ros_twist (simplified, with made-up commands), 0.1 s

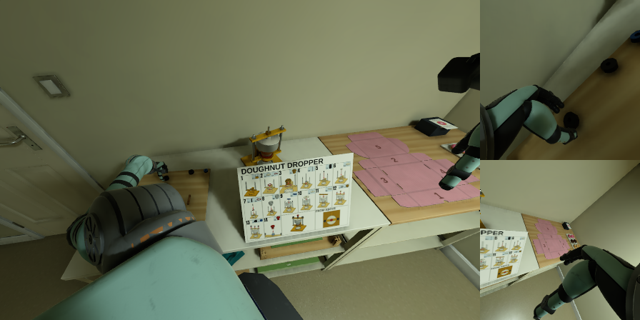R 405 10 482, 0 0 -100, 100 0 0, 81, tips 13 -10 103, 18 89 104, 3 90 105. L 78 760 43, 0 0 -100, -53 -85 0, 42, tips 13 -12 105, 17 -67 106, 3 -66 105. Base. Head 52 41. Camera 70 69 655, 42 59 -69, 79 -61 -4

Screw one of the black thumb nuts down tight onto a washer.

right_twist: {linear: {x: 0.000, y: 0.000, z: 0.000}, angular: {x: 0.00, y: 0.00, z: 0.00}}
right_gripper: {position: 0.081}
right_thumb: {thumb_x: 0.000, thumb_y: 0.000, thumb_z: 0.000}
right_index: {index_x: 0.000, index_y: 0.000, index_z: 0.000}
right_middle: {middle_x: 0.000, middle_y: 0.000, middle_z: 0.000}
left_twist: {linear: {x: 0.004, y: -0.002, z: -0.051}, angular: {x: 0.00, y: 0.00, z: 0.00}}
left_gripper: {position: 0.042}
left_thumb: {thumb_x: 0.000, thumb_y: 0.000, thumb_z: 0.000}
left_index: {index_x: 0.000, index_y: 0.000, index_z: 0.000}
left_middle: {middle_x: 0.000, middle_y: 0.000, middle_z: 0.000}
cmd_vel: {linear: {x: 0.000, y: 0.000}, angular: {z: 0.00}}
head: {pan: 0.00, tilt: 0.00}
